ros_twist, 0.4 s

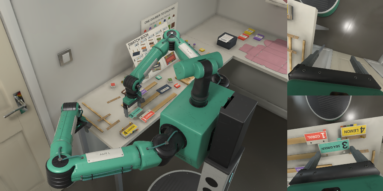R 458 -25 888, -1 0 -100, 6 100 0, 99. L 542 321 914, 0 -1 -100, -1 100 -1, 106. Base. Camera -286 839 2055, 45 -58 -68, -79 -61 0

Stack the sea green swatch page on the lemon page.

right_twist: {linear: {x: -0.107, y: 0.159, z: -0.032}, angular: {x: 0.00, y: -0.01, z: -0.12}}
right_gripper: {position: 0.097}
left_twist: {linear: {x: 0.000, y: 0.000, z: 0.000}, angular: {x: 0.00, y: 0.00, z: 0.00}}
left_gripper: {position: 0.106}
cmd_vel: {linear: {x: 0.000, y: 0.000}, angular: {z: 0.000}}
